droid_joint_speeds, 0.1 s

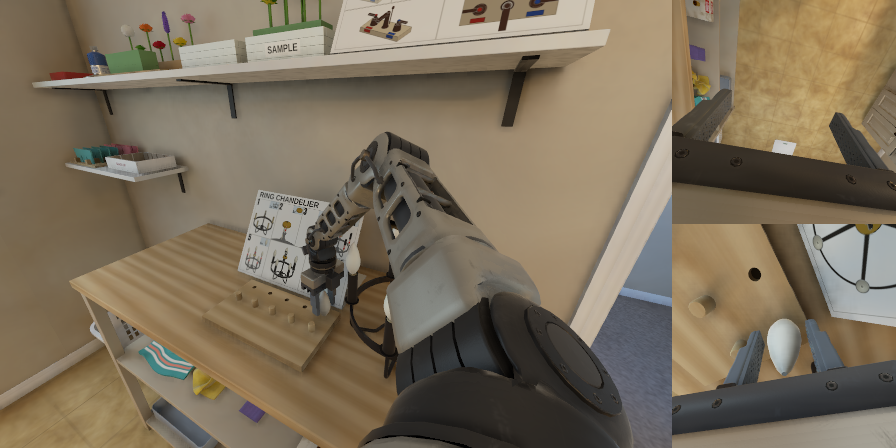R joints -58 123 -2 72 -38 43 -10, 380 -571 893, 0 0 -100, -26 -97 0, 47. L joints 149 14 -119 76 -34 98 -130, 398 67 1327, 0 0 -100, 0 100 0, 110. Torso joints 479. Base. Head -62 24. Camera 83 -82 1387, 43 -81 -41, -88 -47 0

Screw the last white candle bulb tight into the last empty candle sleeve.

[-0.02, 0.00, 0.02, -0.01, 0.00, 0.00, -0.01, 0.72, 0.00, 0.00, 0.00, 0.00, 0.00, 0.00, 0.00, 0.00, 0.000, 0.000, 0.000, 0.00, 0.00, 0.00]
